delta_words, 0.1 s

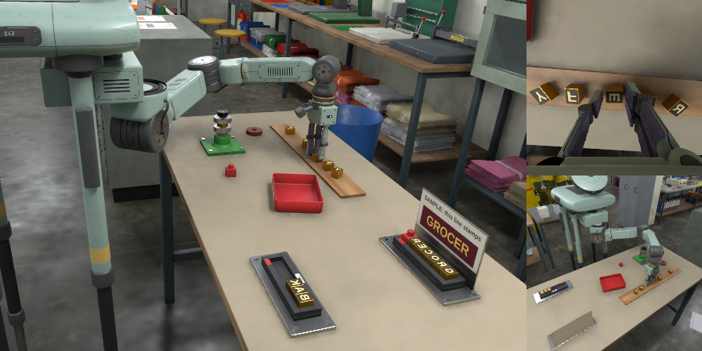R 194 569 1405, 0 100 0, -40 0 92, 37. Base. Camera 612, 2 42 90, 100 -5 0

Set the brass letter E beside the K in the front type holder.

R right 1 close 18 B500500500
